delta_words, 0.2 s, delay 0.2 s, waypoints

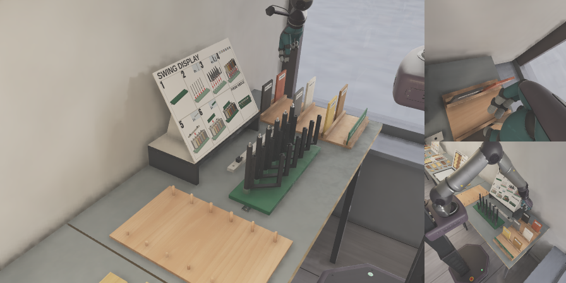R 283 514 1423, 1 97 -26, -7 26 96, 20, tips 15 30 124, 24 65 125, 6 64 125, -10 40 67, -22 39 59. Base. Camera 773, 1 53 85, 100 -1 0

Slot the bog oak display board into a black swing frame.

R left 23 down 16 away 14 tipaway 14 ccw 38 tipleft 6 open 1t500499500i500500500m500500500r500500499l500500500 B500500500
